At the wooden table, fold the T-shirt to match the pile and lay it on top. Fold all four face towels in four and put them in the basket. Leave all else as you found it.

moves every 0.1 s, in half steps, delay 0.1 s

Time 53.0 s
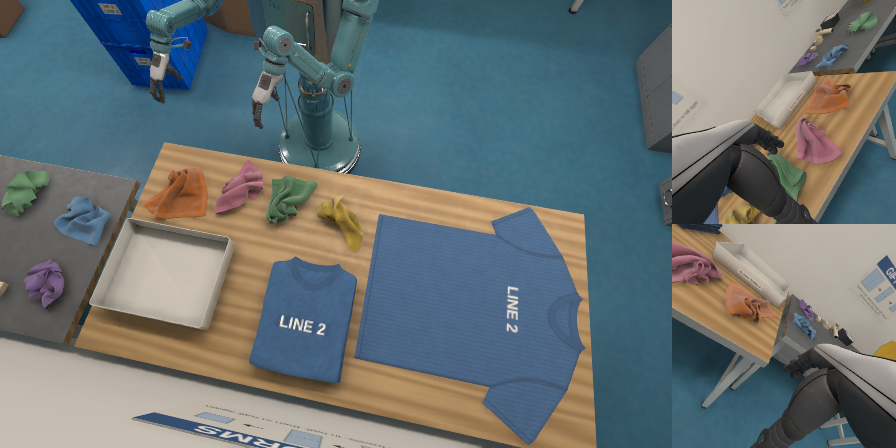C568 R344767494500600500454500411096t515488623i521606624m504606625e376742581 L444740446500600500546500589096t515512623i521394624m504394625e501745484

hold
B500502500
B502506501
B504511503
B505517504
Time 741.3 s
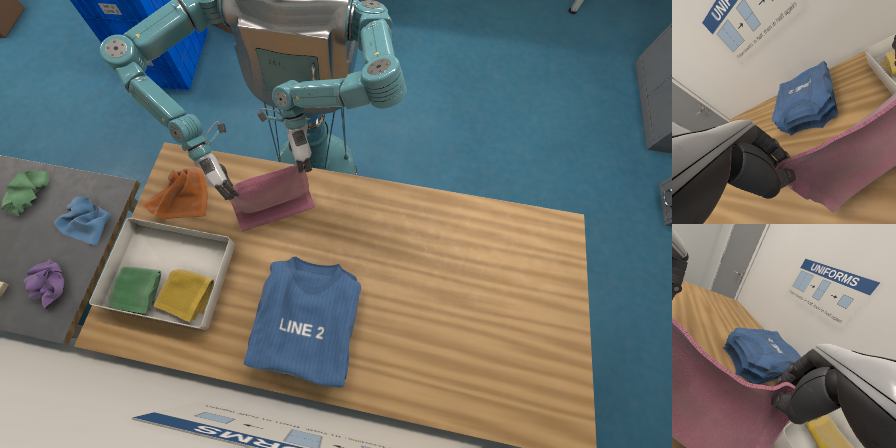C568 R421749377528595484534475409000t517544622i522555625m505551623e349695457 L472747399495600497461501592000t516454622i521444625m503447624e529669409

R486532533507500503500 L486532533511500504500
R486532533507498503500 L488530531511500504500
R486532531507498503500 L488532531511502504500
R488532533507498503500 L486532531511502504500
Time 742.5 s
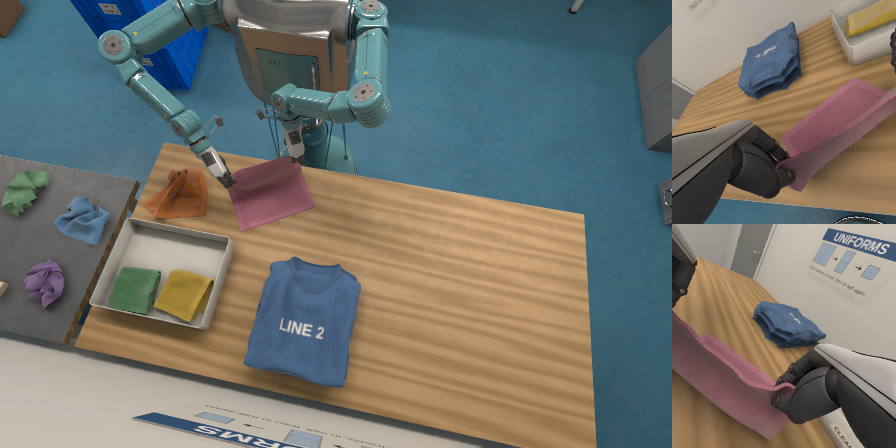C568 R412769399522597500538491408000t517544622i522555625m505551623e342700468 L463767421485597521463475589000t516454622i521444625m503447624e522685407

R488526531509498504500 L488526531511500506500
R489522527509498504500 L491522526511500504500
R492516520507498503500 L492516520509500502500
R494512513504498501500e498494500 L493512514505502503500
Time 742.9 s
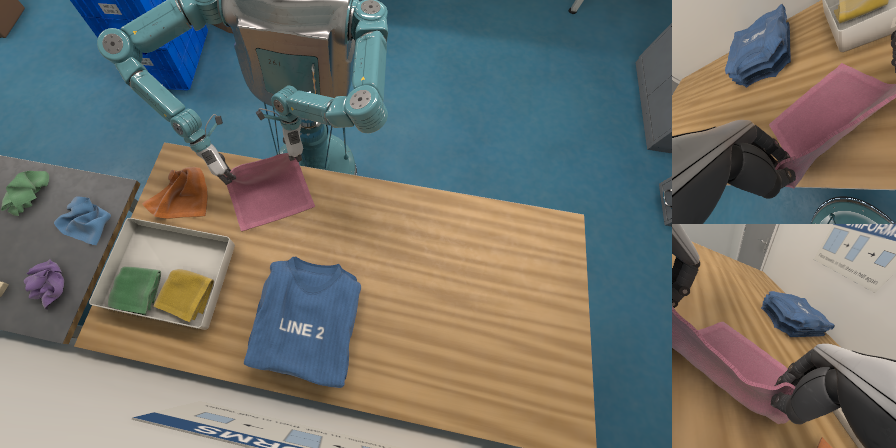C568 R409773405519598507539499408000t517544622i522555625m505551623e340701470 L460772427482594529464466587000t516454622i521444625m503447624e520690407

hold
L500502502
R500500500
hold
hold
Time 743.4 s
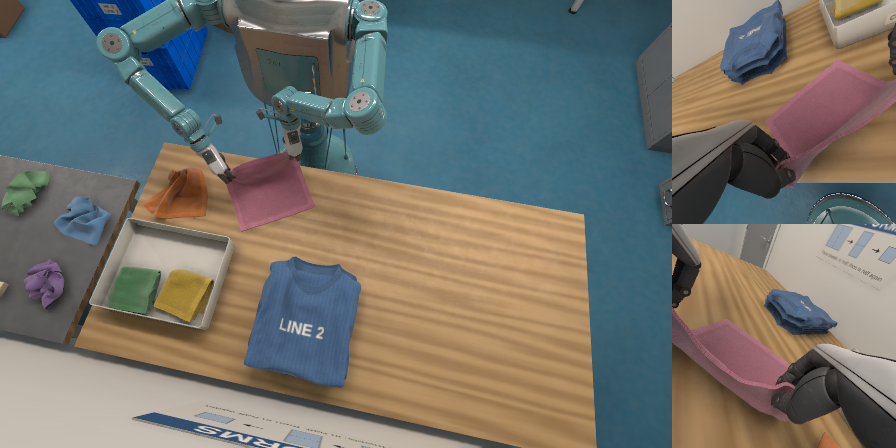C568 R408775406519598508540500408000t517544622i522555625m505551623e340700470 L460773428481593530465465587000t516454622i521444625m503447624e520692407

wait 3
R502496498502502502500 L504498491
R505494493505502503500 L509496482502502502500
R509492486507502505500 L515494473503504504500
R510492480509504504500 L519494464501504504500
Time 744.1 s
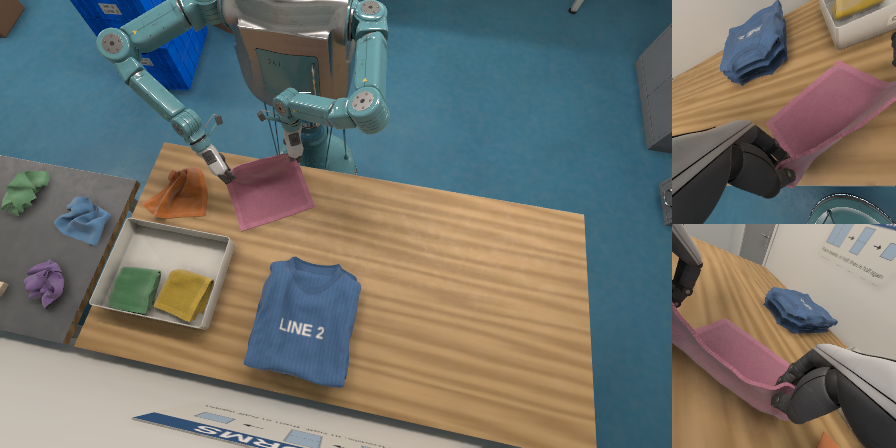C568 R409774406517598510539502408000t517544622i522555625m505551623e341700469 L461772426481593531466464587000t516454622i521444625m503447624e522692407

R509494476509504504500 L521496461500504502500
R511498475509504504500 L519498462502506502500e535488503
R513500471509502504500 L517502460502504502500e531486502
R514504467509500504500 L517506460
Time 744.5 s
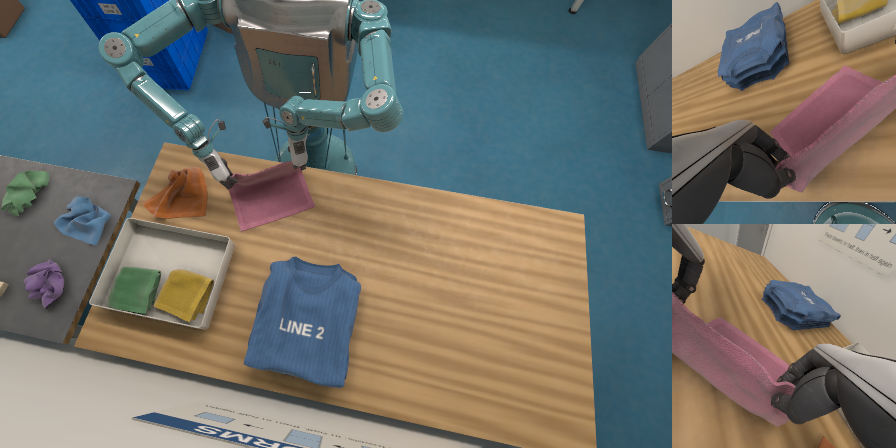C568 R411773401515598516536510407000t517544622i522555625m505551623e345698463 L465772418481592533470463588000t516454622i521444625m503447624e530690407

R515510462507498503500 L517512460
R516514458507498503500 L515514460500500502500
R514518456507500503500 L513516463502500502500
R514518456507500503500 L513518463
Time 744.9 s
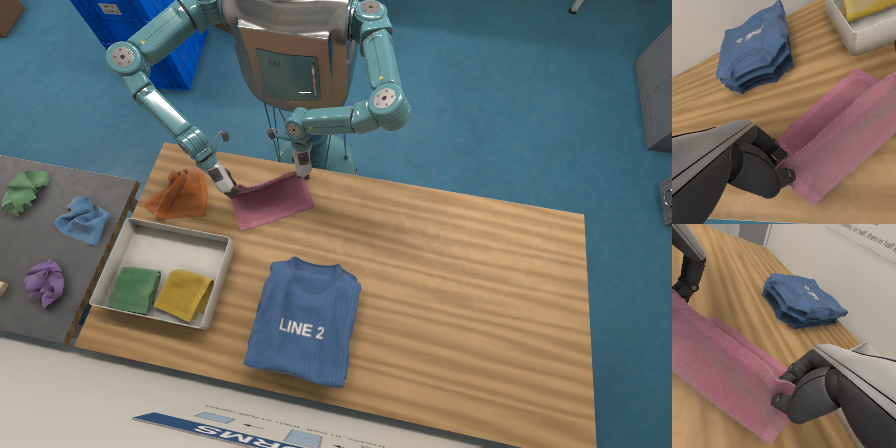C568 R414775393512597522537516409000t517544622i522555625m505551623e351699454 L468774410480592534471462588000t516454622i521444625m503447624e536689407

R515518460507498503500 L513520465
R513520465507498503500 L513522465
R512526467505498503500 L512526467502500502500
R510528467505498503500 L510530469
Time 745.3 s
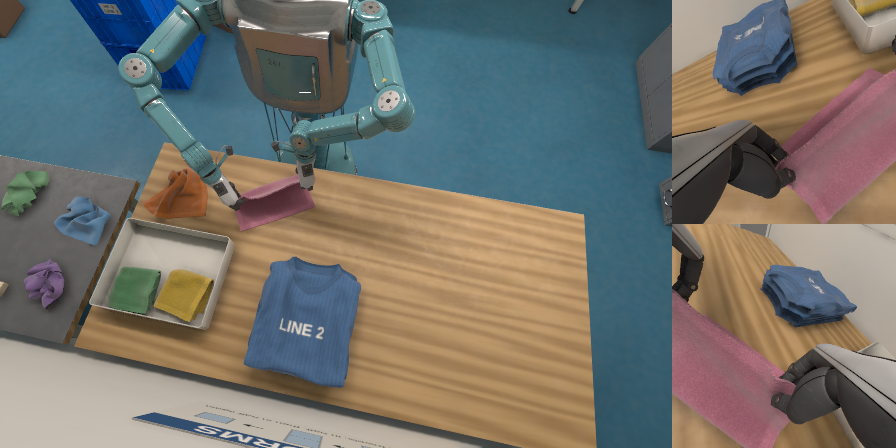C568 R417780385511596528538522410000t517544622i522555625m505551623e360702447 L471779402480592534471461587000t516454622i521444625m503447624e539692408

R510530469507500503500 L511530471
R511530471507500503500 L511532473e500512502
R511530471507498503500 L511532473502500502500e496512501
R509530472505498503500 L509532474
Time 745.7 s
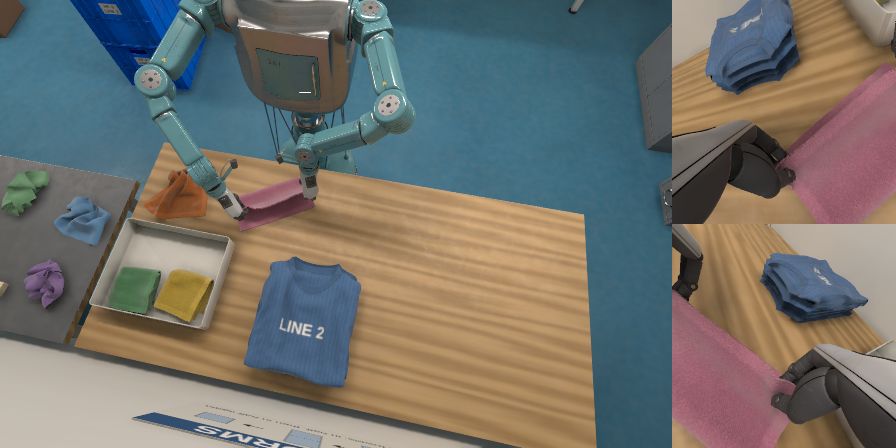C568 R419786379508594532538527412000t517544622i522555625m505551623e369707442 L473785396479591536471460587000t516454622i521444625m503447624e539695408

R508530476505500503500 L509532476504500501500
R508524478505500503500 L508526480
R507518484 L505518485502500502500
R504514489502498502500 L504514491
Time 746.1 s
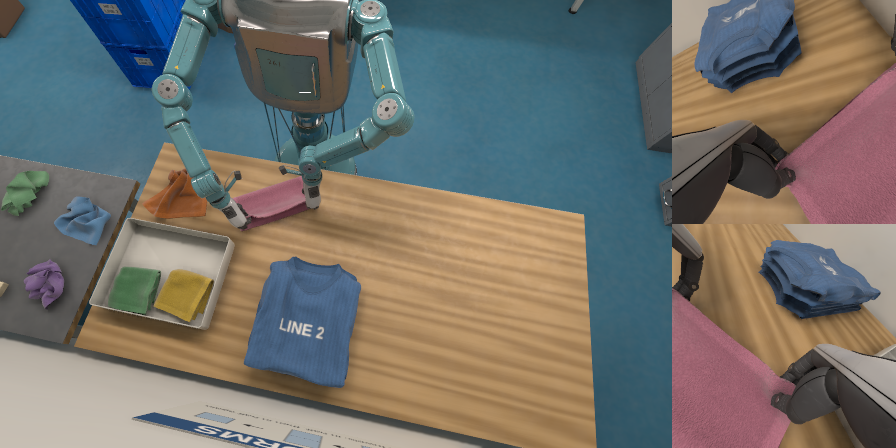C568 R421791374507593536538531413000t517544622i522555625m505551623e380712438 L475791391479590538471457586000t516454622i521444625m503447624e539698409

L501508494
hold
hold
hold
hold
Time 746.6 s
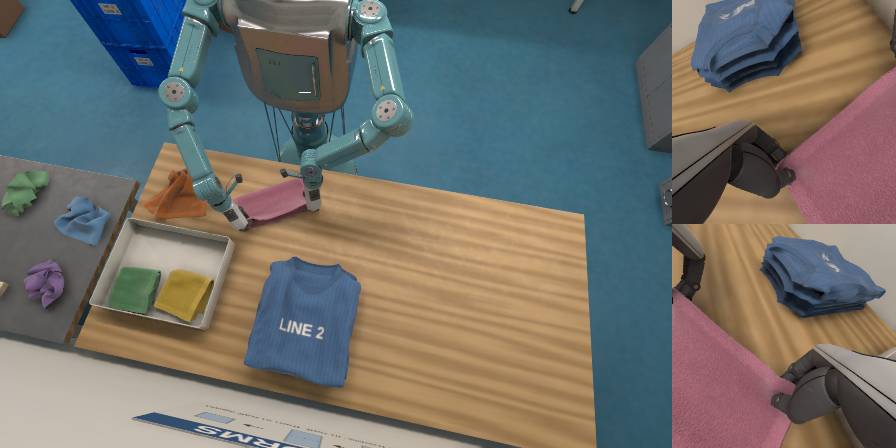C568 R421793373506593537539532414000t517544622i522555625m505551623e384714437 L475793390478590538471457585000t516454622i521444625m503447624e539700409

Rt503527485i497478489m500492496 Lt504475486i498523489m502509496
Rt501514494i498488494m500498499 Lt502488494i499513494m501503498
Rt499497501i499499499m499505501 Lt500505501i499502499m501497501
Rt498491502i499503500m499507502 Lt499511502i499498500m500495501
Rt498490502i499502500m499507502 Lt499512503m500494501
Rt499491502i499502500m500506502 Lt499510503m500495501
Rt500493501i500505500m500506501 Lt500508501i500495500m500494501
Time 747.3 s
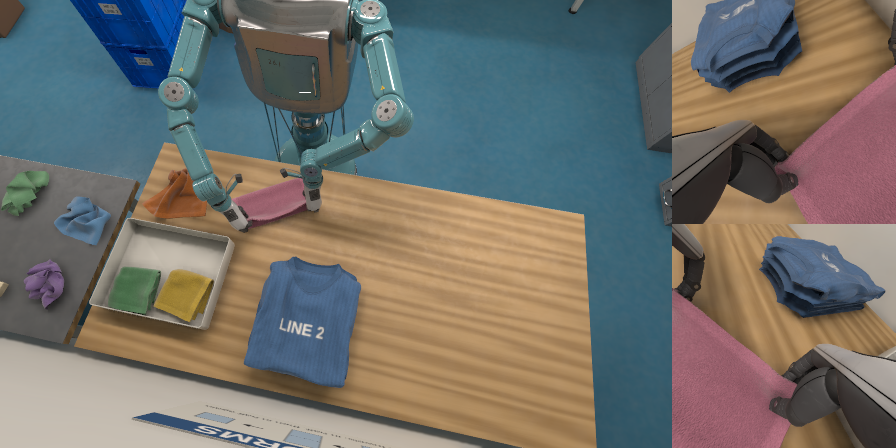C568 R421793373506593537539532414005t515537624i521557625m504557625e384714437 L475793390478590538471457585005t515462623i521442625m504443625e539700409

Rt500496500m500504500 Lt500504500i500496500m500496500
Lm500498500
hold
Rt500496500i500504500m500504500 Lt500504500i500496500m500496500
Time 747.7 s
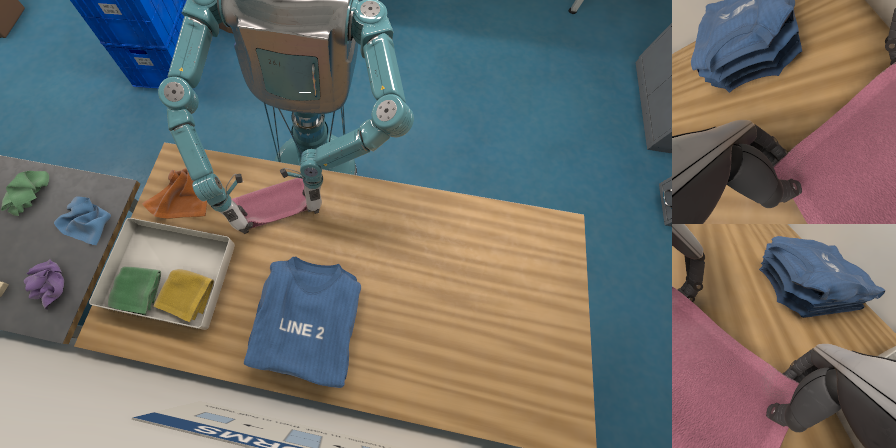C568 R421793373506593537539532414016t515531624i521562625m504563625e384714437 L475793390478590538471457585016t515469624i521438625m504437625e539700409

hold
Lt500503500
hold
Rt500495500i500505500m500504500 Lt500504500i500495500m500496500
Rt500496500
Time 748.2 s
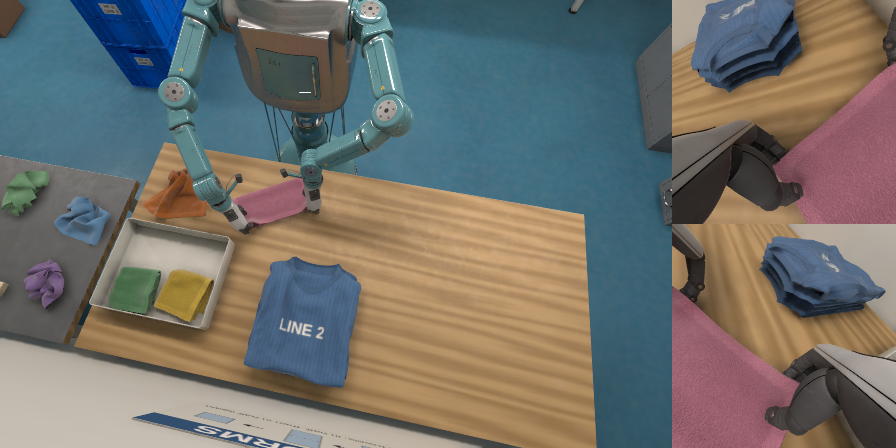C568 R421793373506593537539532414024t515527624i521566625m504566625e384714437 L475793390478590538471457585024t515473624i521434625m504433625e539700409

hold
Ri500501500
Rt500495500i500504500m500505500 Lt500505500i500496500m500496500
Lm500496500
hold
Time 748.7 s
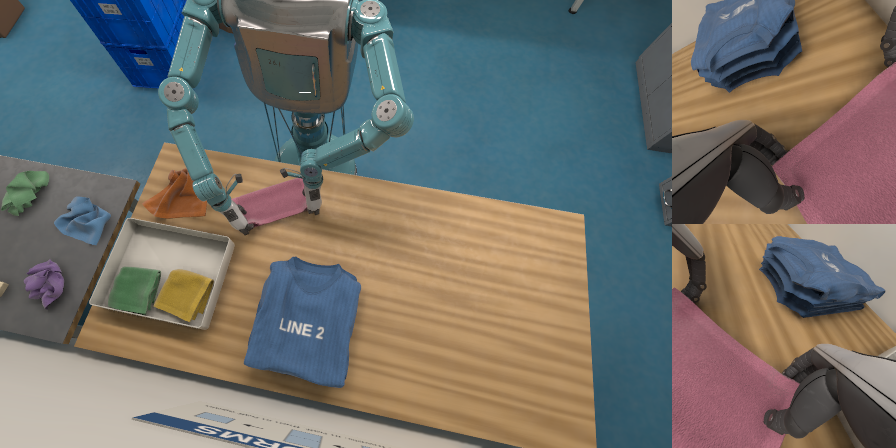C568 R421793373506593537539532414032t515523624i521571625m504571625e384714437 L475793390478590538471457585032t515477625i521429625m504429625e539700409

hold
hold
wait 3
R501482496 L502482498
R503464493 L503462495
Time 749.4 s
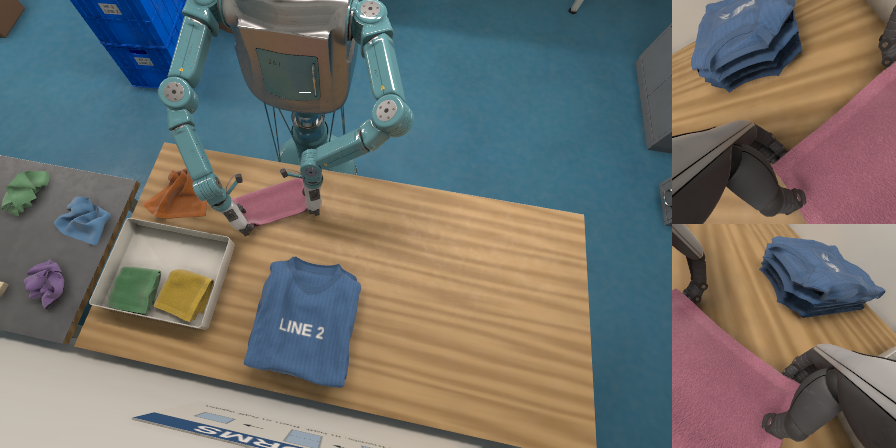C568 R421792373506593537539532414040t515519624i521574625m504575626e384714437 L475793390478590538471456585039t515480624i521426625m504426625e539700409

R504448491e490464492 L504448491
R505446493500502500500 L504446489500504500500i500499500m500499500
R502458498498508498500 L500458488496514503500
R499478506494516499500i500501500 L496476489493526505500t500501500e511480502
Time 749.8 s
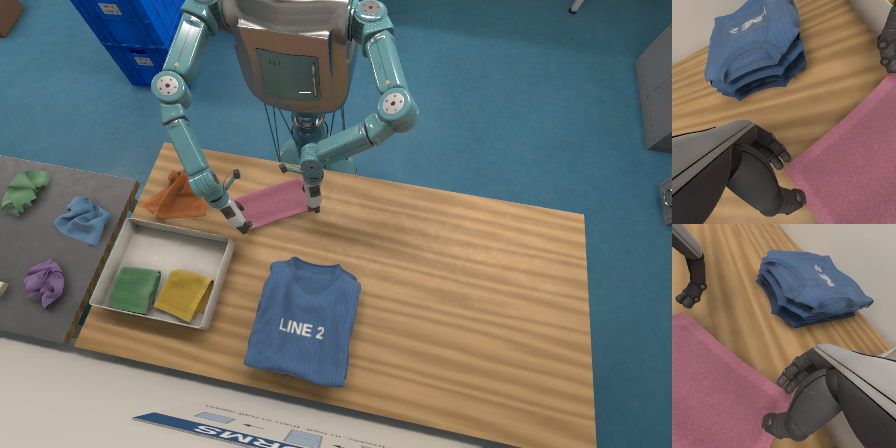C568 R422782371506593536538532413040t515519624i521574625m504575626e382707436 L476782388479590538474457586040t515481624i521426625m504426625e542694409

R501486514492518500500 L494486489491532506500
R502488520492518500500t500499500m500501500 L493488487489534506500m500499500
R501490526493520497500 L491490487489534506500
R502492530493520497500t500499500i500501500 L489492486489534506500t500501500i500499500
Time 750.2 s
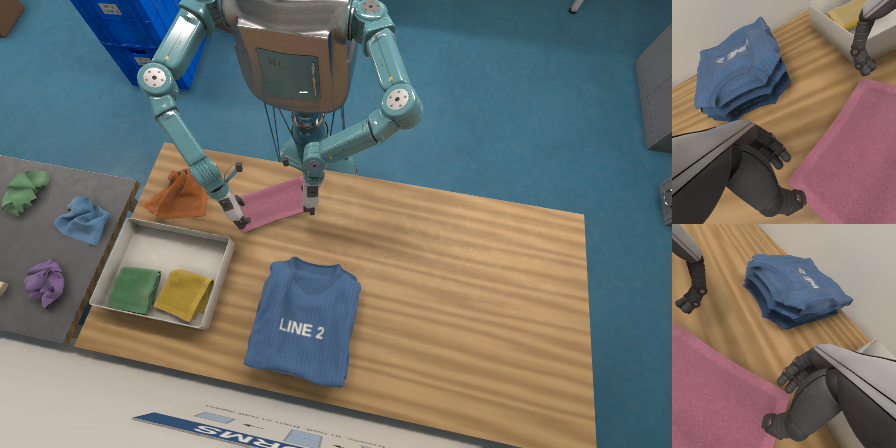C568 R423779374511595530526526407041t515519624i521575625m504575626e374702438 L475779386484592536496463593041t515481624i521425625m504425625e544691409

R500494533492520500500 L489492486489534506500
R503494534492520500500t501499500m500501500 L489494488491534506500
R503494538493520497500 L489494488491534506500
R503494538493520497500t500499500i500501500 L487494488489534506500t501501500i500499500m500499500e502494500
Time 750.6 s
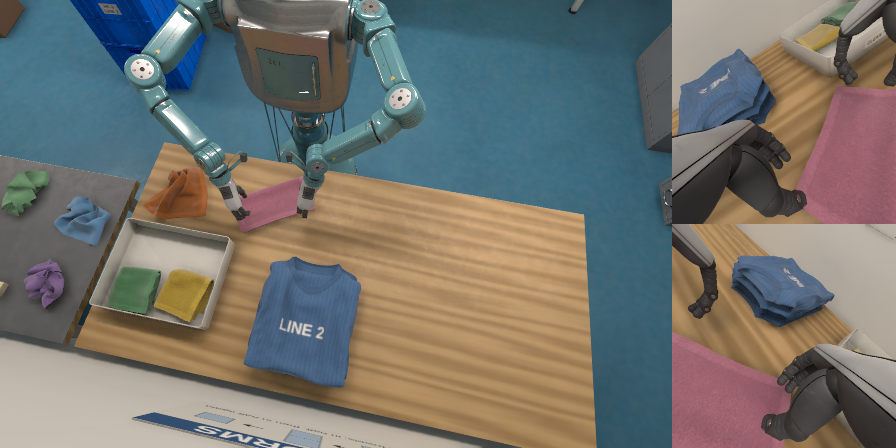C568 R423778381516596522512520403043t515518624i521576625m504576626e366698442 L473777383489594533522470593042t515482624i521424625m504424625e546691410

R503496538494520499500t500499500e476494515 L488496490489534508500e500494500
R503498538492520500500t500499500m500501500e480498514 L486496491489534508500t500501500i500499500
R505498534492520500500t500499500 L486496491489534506500t500501500
R504500532494520499500t500499500i500501500 L486498493491534506500t500501500i500499500m500499500
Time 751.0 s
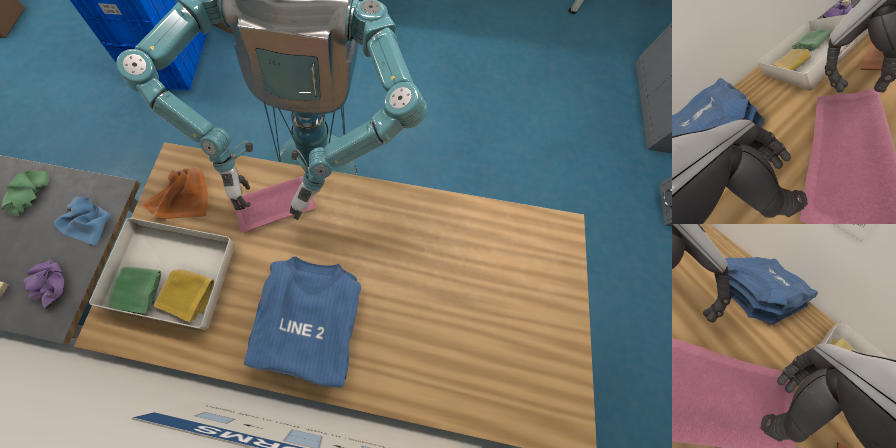C568 R424777389519597513498514401044t515517624i521577625m504577626e361697445 L470777380491596528546479586044t515483624i521423625m504423626e546690410

R505500526494522499500t500499500 L487500494491532506500t500501500
R506500521494524499500t500499500i500501500m500501500 L487500496491532506500t500501500i500499500
R508500521496530501500t500499500 L483500497493532505500t500501500
R510502518496534503500t500498500i500501500 L481502498495532505500t500501500i500499500m500499500
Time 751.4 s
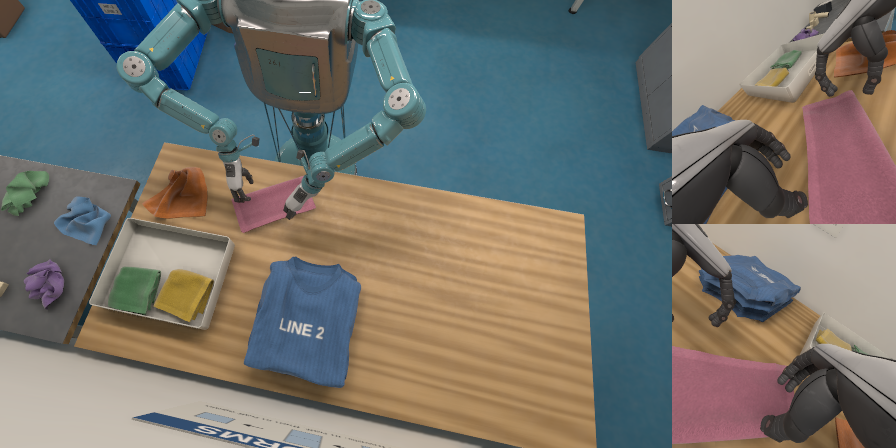C568 R425777394521598505481509402046t515517624i521577625m504578626e359700447 L467776379494597523566487574046t515483624i521423625m504423626e545691410

R516504517497536505500t500499500 L479504496497532505500t500501500
R521504514497536505500t500499500i500501500m500501500e536516477 L477504498497532505500t500501500i500499500
R523504514499536504500 L475504499495532507500t500501500
R525506511499536504500t500499500i500501500 L476506501495532505500t500502500i500499500m500499500
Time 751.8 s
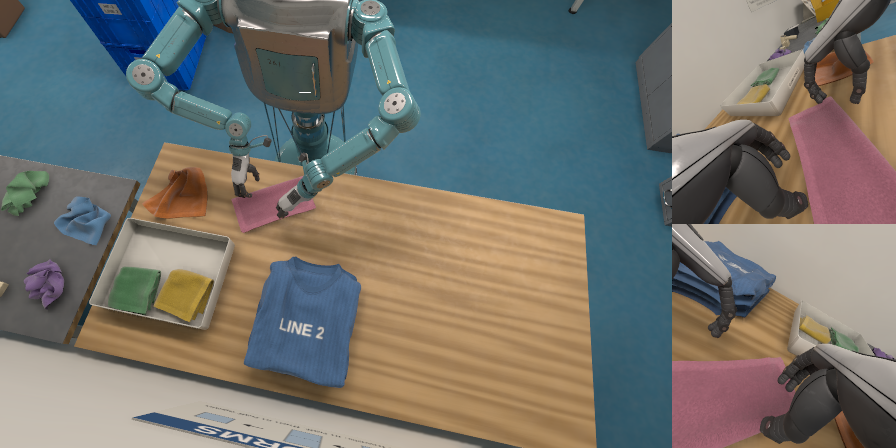C568 R428777397519598497456506411048t515515624i521578625m504578626e364704445 L462777379496597522582491556047t515484624i521422625m504422626e543694409

R529508511498536502500 L472508502495532505500t500501500
R531508510496536503500t500499500i500501500m500501500 L470508502495532505500t500501500i500499500
R532508508497534505500t500499500 L468508502495532505500
R534510508497534505500t500499500i500501500e566522481 L468508504497530505500t500501500i500499500m501499500
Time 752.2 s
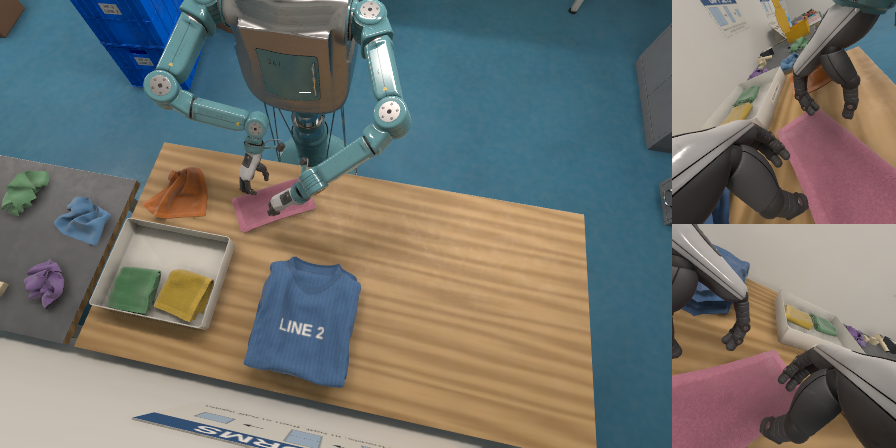C568 R434779399515598491433503426049t515515624i521579625m504579626e374710440 L456779379497598519593496536049t515485624i521421625m504421626e539702409

R532510506499532504500 L470510504497528505500
R527508505498528502500 L474510503496524503500
R521506504498522502500 L480508504496518503500
R515506501498514502500 L486504503496512503500
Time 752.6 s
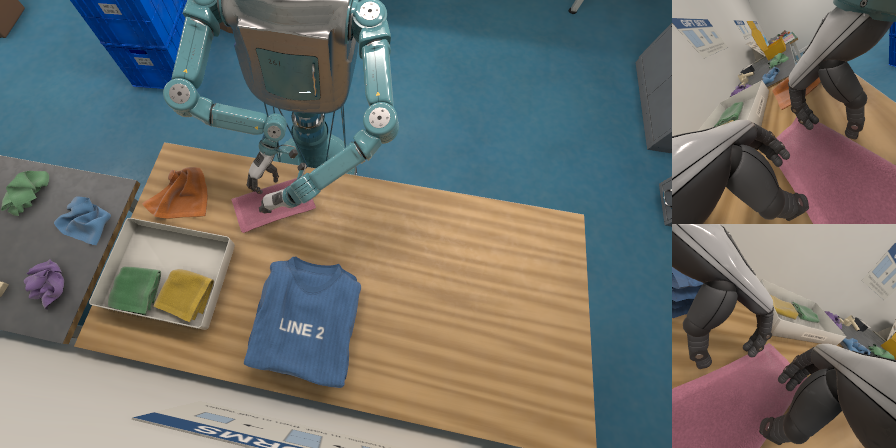C568 R440780400511599487419501442051t515514624i521580625m504580626e387715437 L450780379498598518598499518051t515486624i521420625m505420626e532708410

R508504500 L492502502498508500500
R502500500500502500500
L500500500500500500500
L500500500
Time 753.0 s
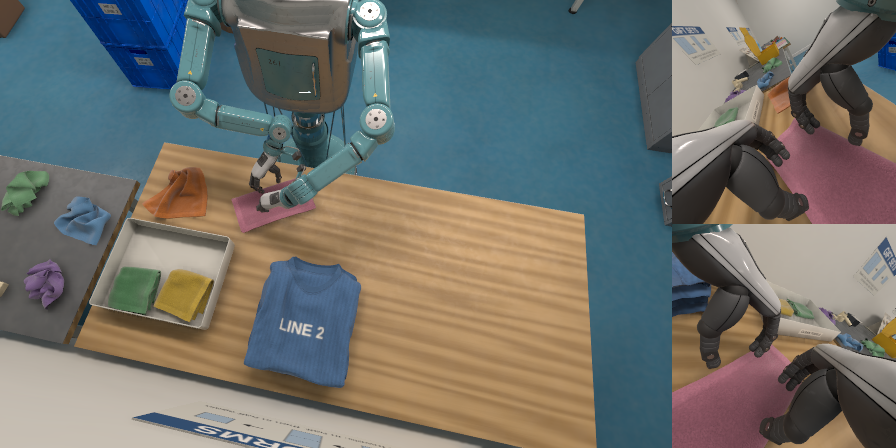C568 R442781400509599486416500446051t515514624i521580625m504580626e391716437 L449781380498599517599500513051t515486624i521420625m505420626e530710410

R500502500t500498500i500501500m501501500 L500502500t500501500i500499500m500499500
R500508500 L500508500
R500516498t500498500i500502500m500502500 L500516498t500502500i500498500m500498500
R502526498500502500500t500498500i500502500m500502500 L502528498500498500500t500502500i500498500m500498500
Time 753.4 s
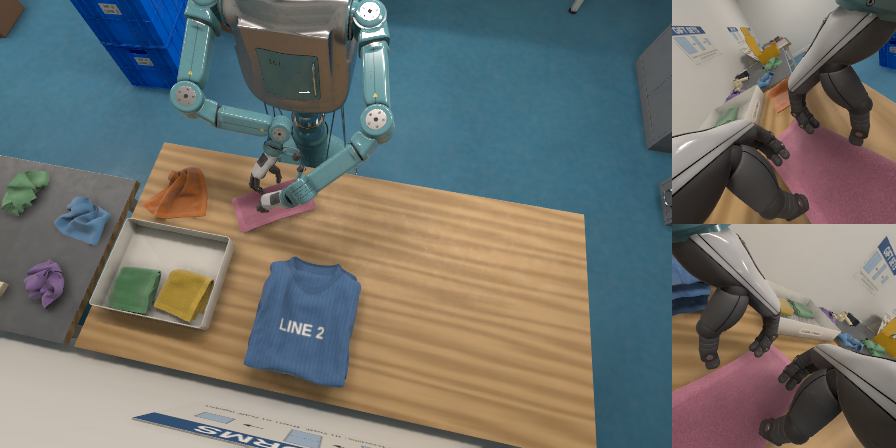C568 R442782400509599486416500446053t515513624i521580625m504580626e391717437 L449782380498599517599500513052t515487624i521420625m505419626e530710410

R502534498i500502500m500502500 L502534498500496500500t500502500i500498500e491514504
R501534496t500498500i500502500m500502500 L500534498t500503500i500498500m500498500e491514504
R501530496t501498500i500502500m500502500 L500530498i500498500m500498500e493512505
R502524498 L500524500500498500500e495514505
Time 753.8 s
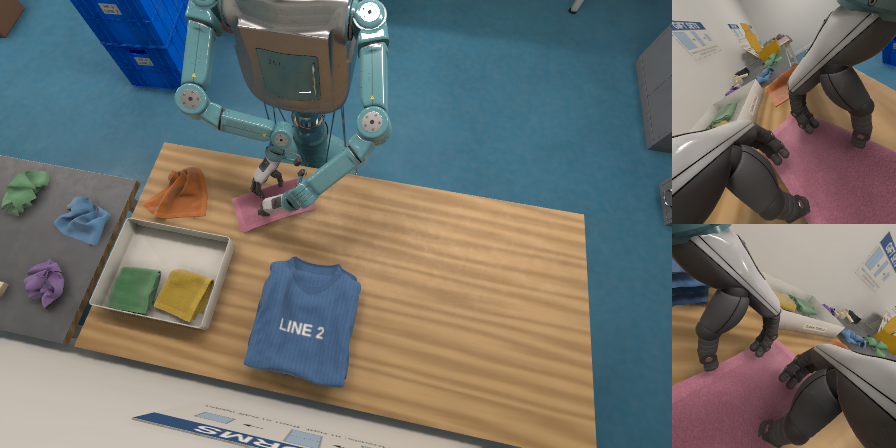C568 R442789399509599486415500447057t515511624i521583625m504583626e392720438 L449789379497599517599500515057t515489624i521417625m505417626e528714411

R502514498498502500500 L500514500
R500508500t500499500 L500508500
R500504500500500500500
hold
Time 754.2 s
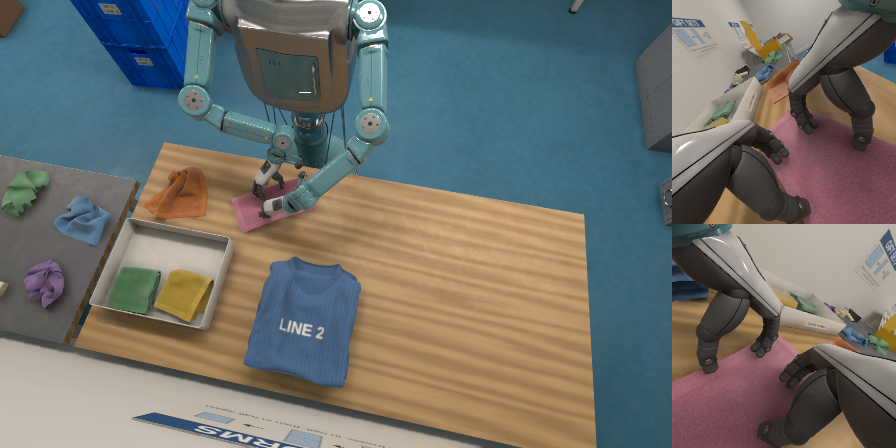C568 R442792399509599485415500448059t515510624i521584625m504584626e394722438 L449792379497599517599500516059t515490624i521416625m504416625e527716411

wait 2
R500502500 L502502500
R500504500 L500504500
R500508500 L500508500
R500510500 L500510500
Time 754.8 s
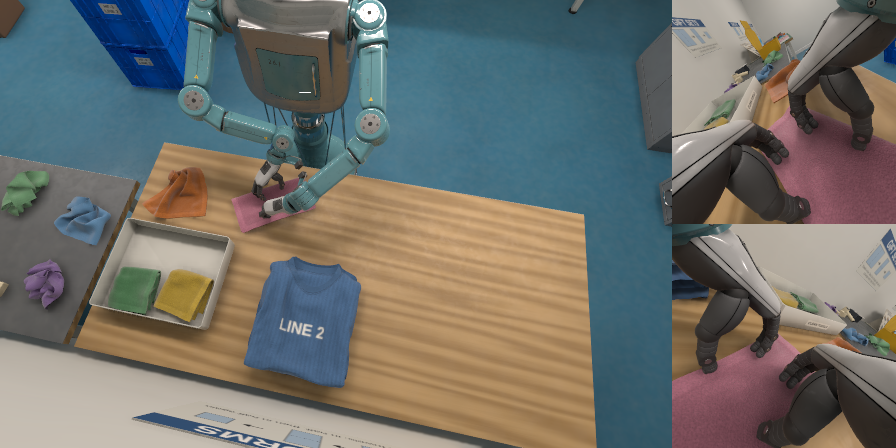C568 R442792399509599486415500447059t515509624i521584625m504584626e394722439 L449792379497599517599500516059t515490624i521416625m504416625e527716412

R500512500 L500512500
R500512500 L500512500
R498512500 L500512500
R498510500e502498500 L500512500
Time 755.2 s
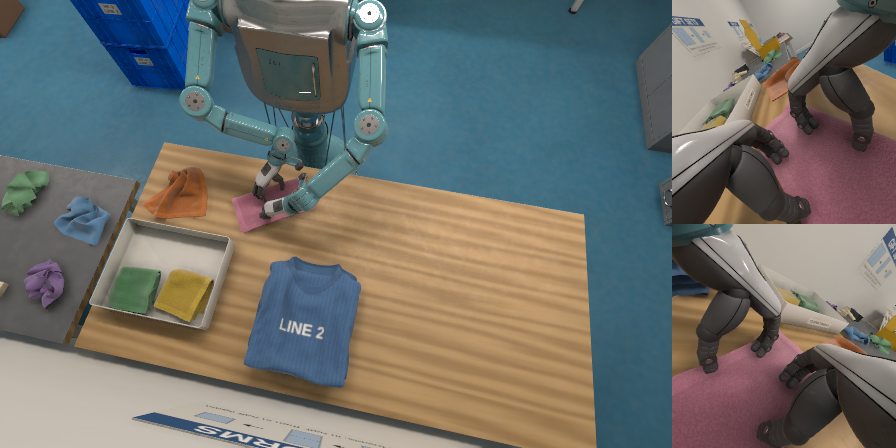C568 R442794399509599486415500447059t515509624i521584625m504584626e394723439 L449794379497599517599500516059t515490624i521416625m505416625e526718412

R500512500m500501500 L500512500
R500500500 L500500500m499499500
Lt501500500
Rm499501500
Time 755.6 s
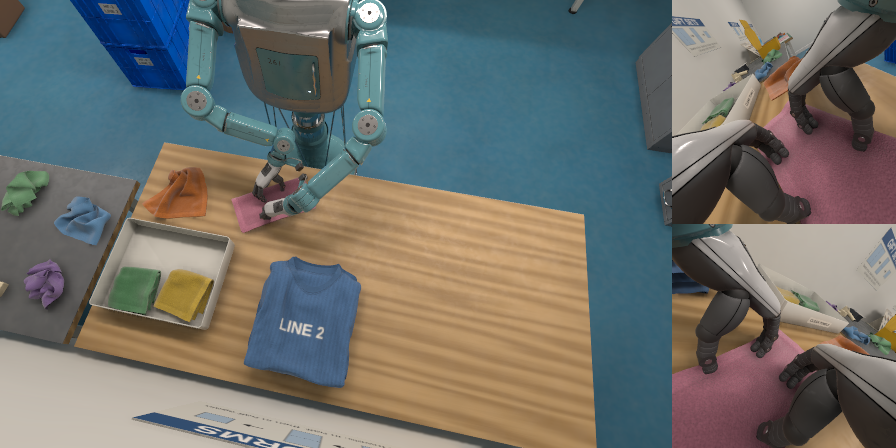C568 R442795399508599485415499447060t515509624i521584625m504584625e395723439 L449795379497599517599501516059t515491624i521416625m505416625e525719413

hold
Rm499502500 Lm499498500
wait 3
Rm500501501
R500504500t499501500 Lt500501500m500498501
L500504500
R500504500
R500506498 L500506500
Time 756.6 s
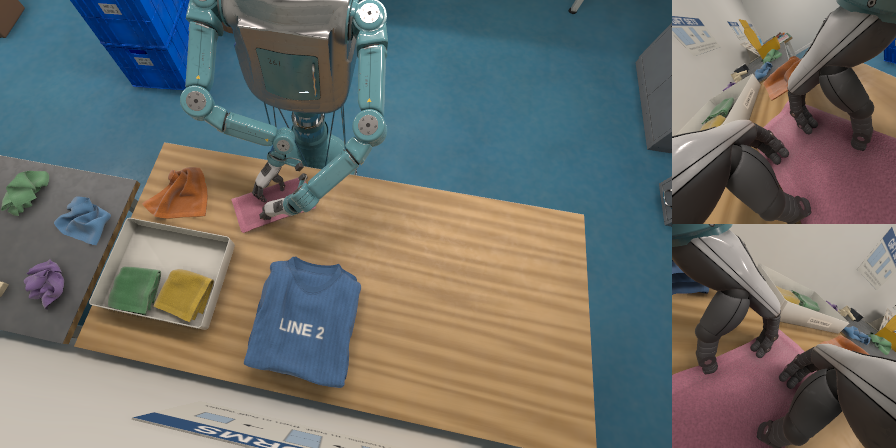C568 R442795399509599485415500447059t515509624i521584625m504584625e395723439 L449795379497599517599500515059t515490624i521416625m504416625e525719413

hold
R500506500t500503500i500498500m500499500 Lt500498500i500502500m500502500
Rt501508500i500495500m500498500 Lt500493500i500505500
Rt501516499i499490500m500495500 Lt501485499i499510500m500505500
Rt501521497i499487498m500493499 Lt501479497i499513499m500507499
R502506500t501518497i499488498m500491499 L500506502t501481497i499512498m500509499
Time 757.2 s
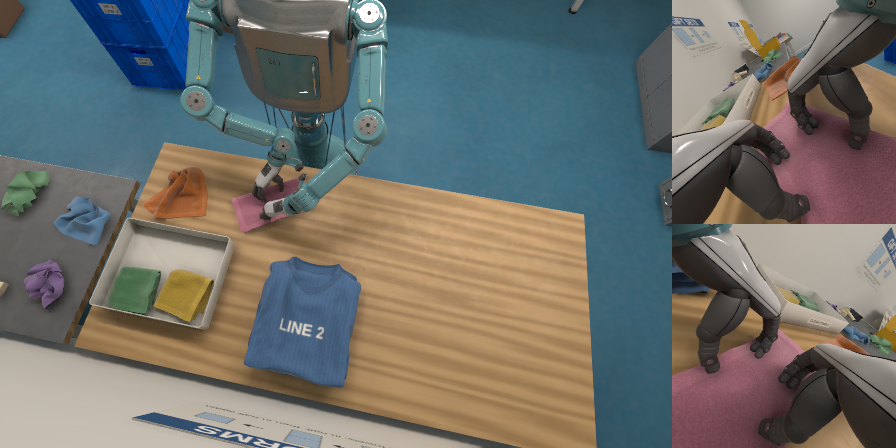C568 R442795398508599485415499447051t516515624i521580625m504583625e395723439 L449795379497599517599501516051t515485624i521421625m504417625e525719413

Rt500510498i500492499m500491499 Lt500489498i500509499m500509499
Rt500501500i500497500m500494500 L502506500t500498500i500504500m500507500
Rt499497501i500499501m500496501 Lt499503501i500501500
R502506502t499496502i500500501m500497501 Li500500501m500504501
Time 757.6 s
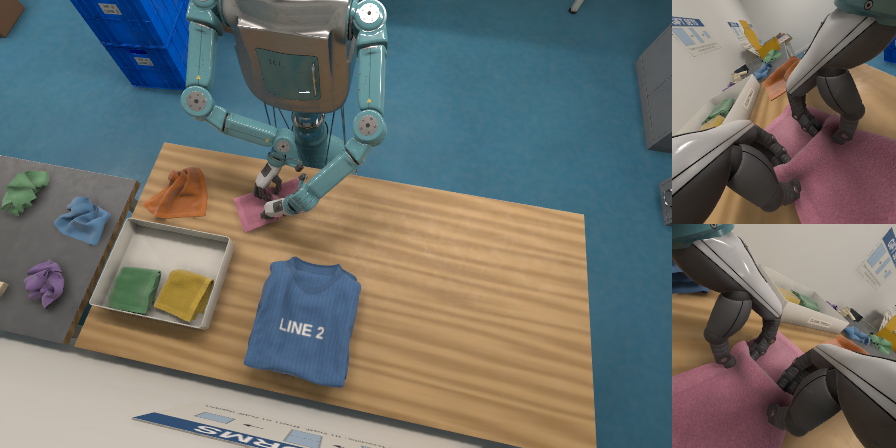C568 R442796398508599485415499447025t516531622i521568624m504574624e395723439 L449796379497599517599501515024t516468622i521433624m504426624e525719413

Rt499496502i500501501 L504506499500500498500t499504502i500499501
Rt500496501
R502508502t500495501i500503501m499499501 Lt500505501i500497500m499501500
Rt500492501i500505501m499501501 Lt500508500i501494500m499498500
R502506502t500491501i501507501m500503501 Lt500510500i501492500m499497500
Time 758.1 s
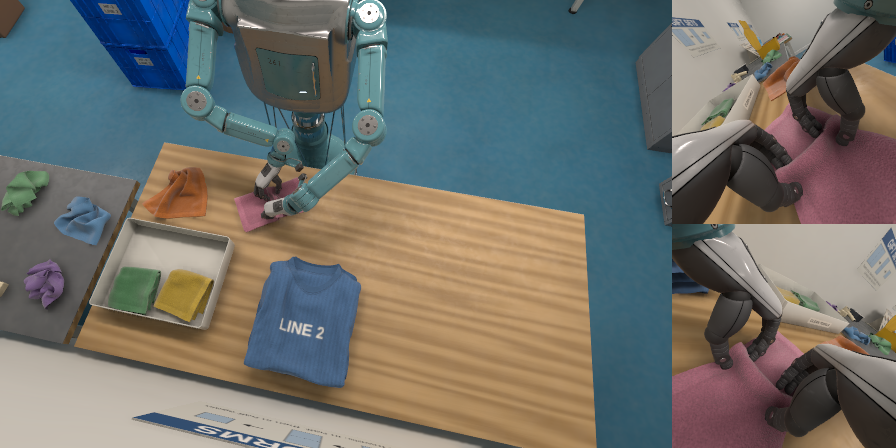C568 R442796398508599485415499447029t516527624i521569625m505573625e395723439 L449795379497599516599501515027t515472624i521432625m505427625e525719413

Rt499492501i501507500m500503501 Lt499509501m500497501
Rt499493500i501506500m500503501 Lt499507501i500495500m500497501
Rt499494500m499503501 Lt499506501i500496501
Ri500503500 Lm499497501
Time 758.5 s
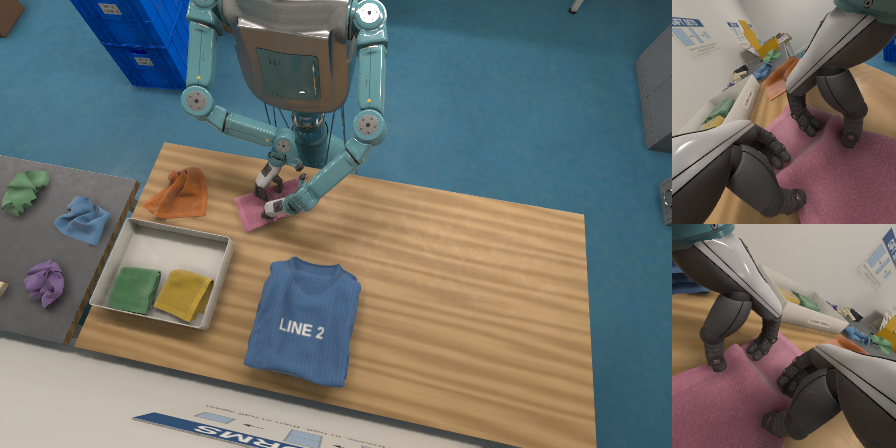C568 R442795398508599485415499447041t515519625i521575625m505575625e395723439 L449796379497599516599501515041t515481624i521425625m505426624e525719413

Rt500501500i500498500m499500501 Lt500499500i500501500m499500501
Rt500508499i499495499m500499500 Lt500494499i500503499
Rt501516498i499490499m500496500 Lt501486498i500508499m500503500
Rt502521496i499487498m500494499 Lt501479496i499511498m500505499
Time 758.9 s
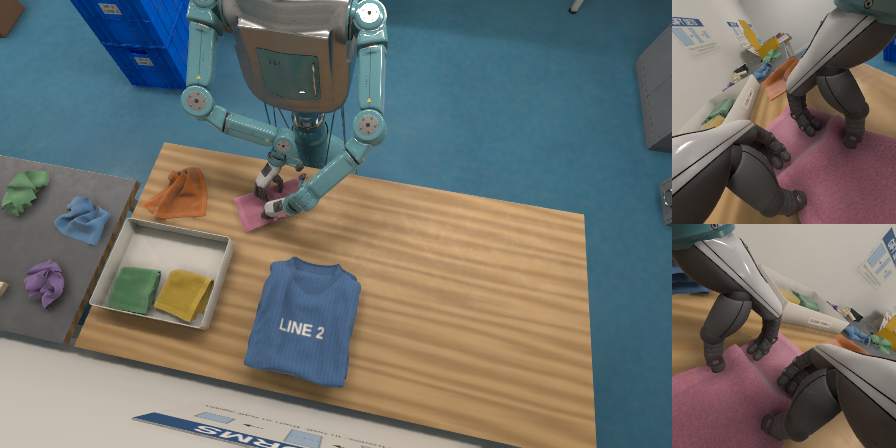C568 R442795398508599485415499447039t515520624i521574625m504574625e395723439 L449795379497599516599500515040t515481624i521425625m504426625e525719413

Rt501518496i500489498m500494499 Lt501481496i499511498m500506499
Rt501513497i500491498m500493499 Lt501486496i499509498m500507499
Ri500494498m500493499 Lt501492498i500507499m500507500
R502508502t500506499i500494499 Lt500494499i500507499m500506500
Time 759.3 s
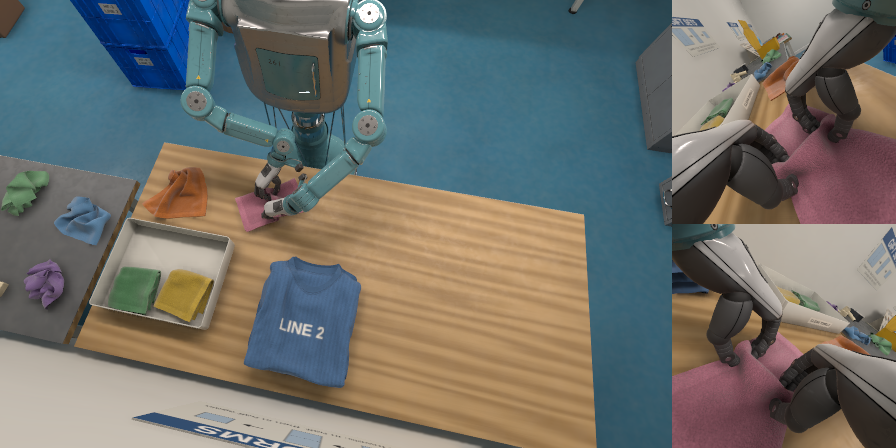C568 R442796398508599485415499447013t517538621i521563624m505569624e395723439 L449796380497599516599501515014t516462621i520435623m505431624e525719413

Rm500494500 L502506498t500494499i500506499m499505500
Rt500501500i500498500m500496500 Lt500496500
Rt500503499i500497499m499495500 L504508499t500495499m499505499
Rt500505499i500495499m499495500 Li500505499
Rt500507498i500494499m500494499 Lt500493498i500507499m500505500
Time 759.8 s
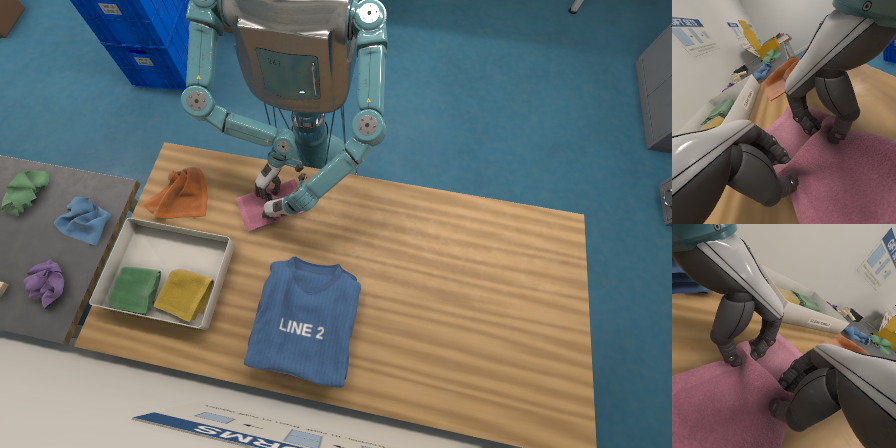C568 R442796398508599485415499447011t517537622i521562624m505566624e395723439 L449796380497599516599501515010t516461622i521438624m504434624e525719413

Rt500509497i500493498m500494499 Lt501491497i500508498m500506499
Rt500511497i499492498m500493499 Lt501490497i500508498m500506499
L505508497t501489496i500509497m500507498
Rt500511496
R501508504t501512495i500492497m500493498
Ri500491497m500492498 L505506497
Rt501512496
hold
R503508504 L504508497
hold
Lm500506499
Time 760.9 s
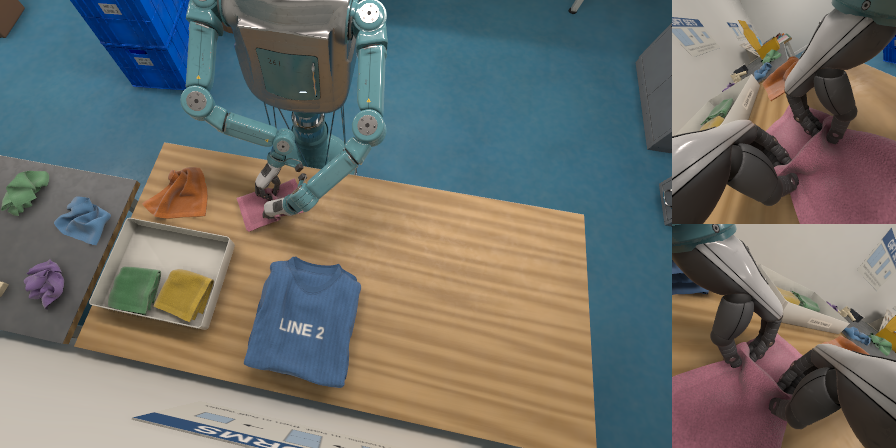C568 R442795398508598485415499447008t517539623i521559624m505563625e395723439 L448796380497599516599501515008t517461622i521439624m505437624e525719413

Ri500491497m500492498
hold
Lt500489496
Rt500513495 Li499509497
R503508504i499491497
R503506504 L505506497
R503496504 L505496497
R501484506502502498500 L507484496
R501468506502502498500 L507468496m500506498
R501454504i500490497m500494498 L505452495500498498500t500488496i500510497
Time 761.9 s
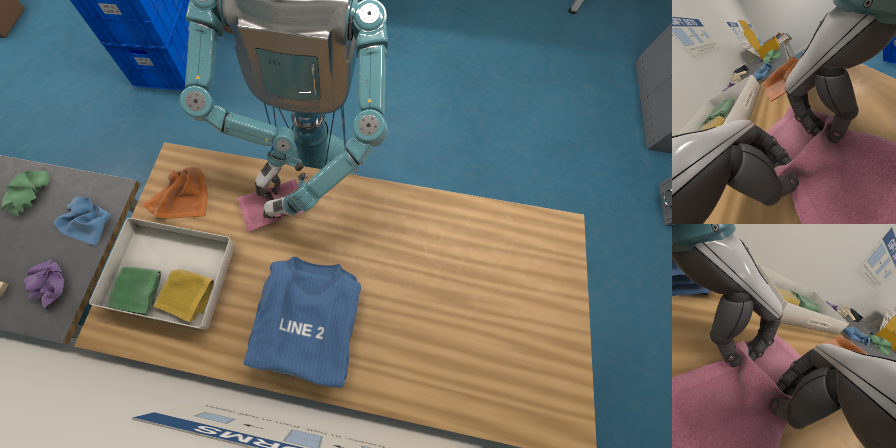C568 R442794398509598485415500447007t517538623i521559624m505561625e394723439 L449794380497599517599500515008t517461622i521439624m505438625e526718412

R501448504t500514495 L503444495
R498448502502498500500e488470490 L503444495m500505498
R498446502m500494498e487468488 L503444495500498500500t500487495m500506498
R498446500i499489496e488470490 L503444495500496500500i499511497
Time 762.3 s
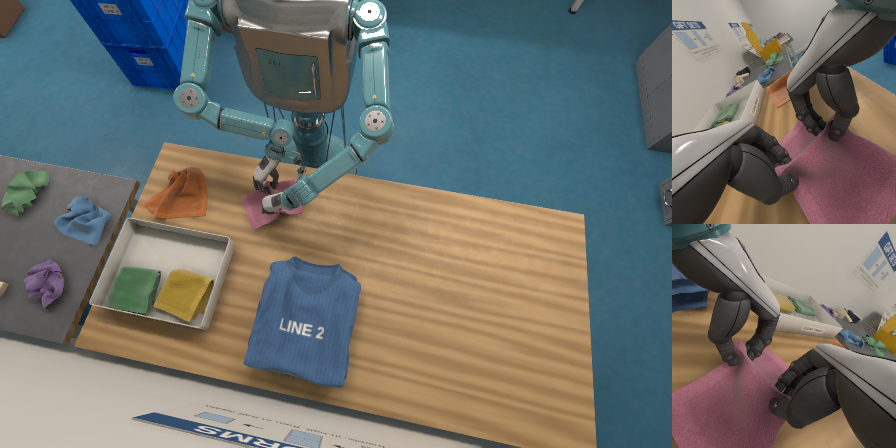C568 R442784399510598486415501447006t517539623i522559625m505560625e392718437 L450784380498599517599499516007t517461622i521439625m504438625e530711410

R498446500500498500500t500515494 L503444495500496500500
R498446500500496500500 L503444495500496500500e513458493
R496448501502492502500 L501446496500492500500m500506498
R494450499502488502500 L501446496500488500500t501486495i499511496
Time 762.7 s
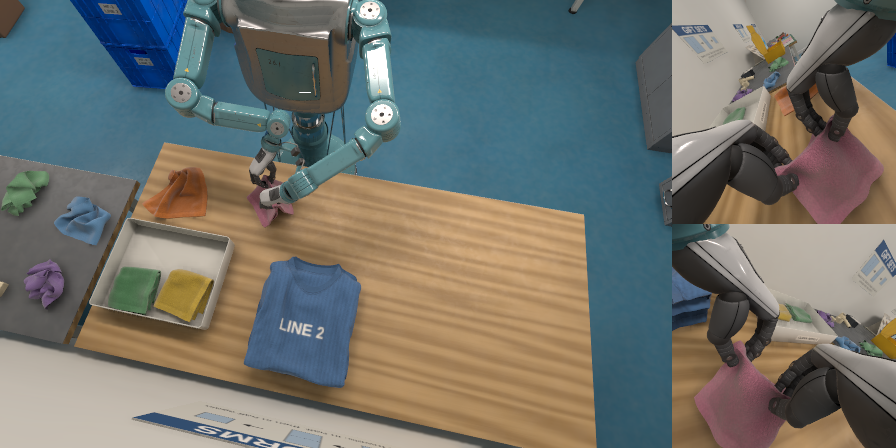C568 R442772399510598486416501446006t517538623i522559625m504560625e389712435 L450772379498599517598499518007t517461623i521439625m504439625e533704409

R485450495500482500500 L497448495500482500500
R478450492500478500500 L494450491500476500500t501486495
R471452487500476500500 L492450489500474500500
R468456484500474500500e449458510 L490452490498474500500
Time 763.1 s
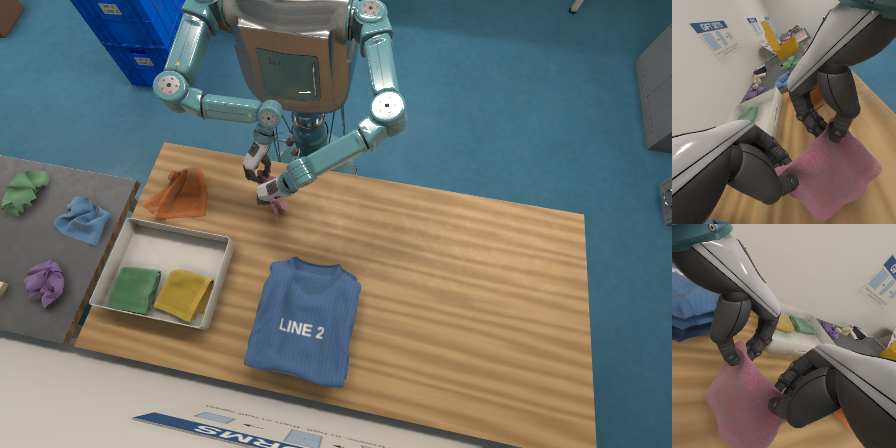C568 R439761397512598487423501436005t518539623i522559625m504559625e383706435 L449762379496599517595499530007t516461623i521439625m504439625e536695408

R468460484500474500500 L490458492498474500500e498448498
R471462485500474500500 L493460493500474500500
R473464485500472500500 L493462495500472500500i500512496
R473466485500472500500m500495498 L493466495500472500500
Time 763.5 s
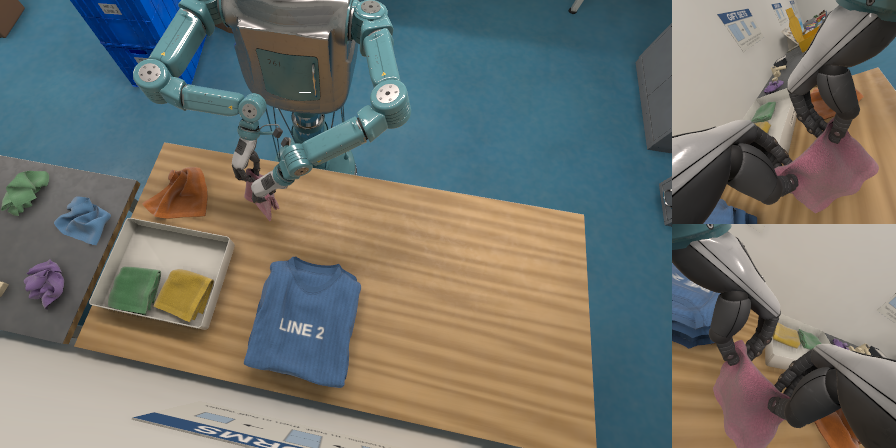C568 R433753394514598489436501423005t518539623i522559625m504559625e373698438 L446753378492599515588500547007t515461623i521439625m504439625e536685408

R473470485500472500500 L493468495500472500500
R475472485500472500500 L493470495500470500500m500507497
R474474483500472500500 L493474497498470498500
R474476483500472500500 L493474497498470498500e483462505
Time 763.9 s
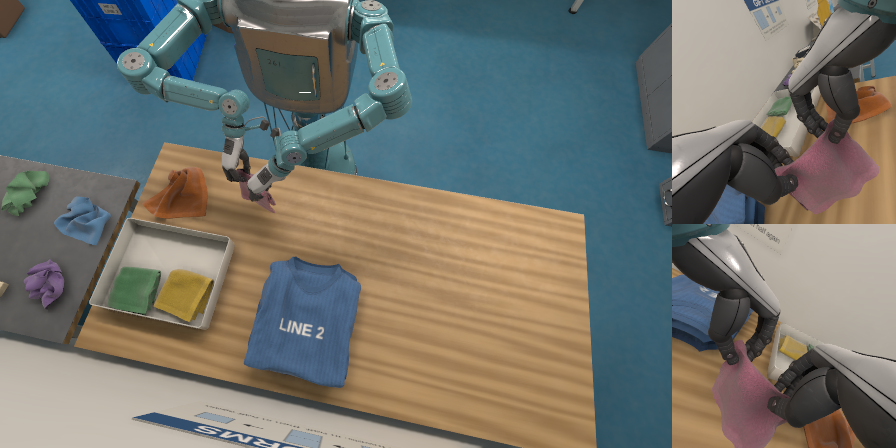C568 R428746391516598492453501412005t519539623i522559625m504558624e364693443 L444746377489598514577500564007t515461623i522440625m504439625e534677408

R474478483500470500500 L491478498500470500500e483466505
R474478481500470502500 L491478498500470500500t503485494
R474482481500472500500 L491482498500470500500
R476484480500472500500 L489482498500470500500
